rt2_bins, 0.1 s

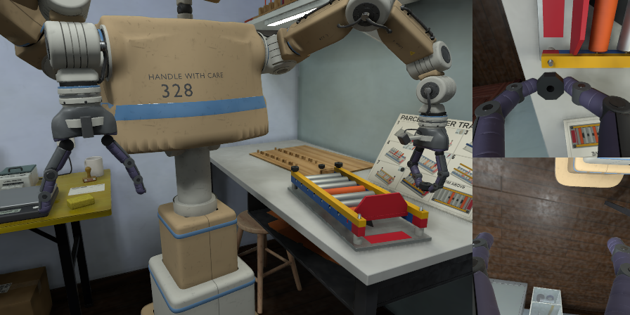R 270 -277 245, 0 0 -100, 0 100 0, 126, tips 0 -74 146, 0 74 147. L 384 477 148, 1 0 -100, -96 27 0, 24, tips 0 20 145, 0 -21 146. Base. Camera 825 -316 428, -85 47 -24, 49 87 -3

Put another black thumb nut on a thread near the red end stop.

0 128 128 128 128 128 128 0 128 128 128 128 128 128 128 128 126 128 128 130 237 128 128 128 128 128 128 128 128 128
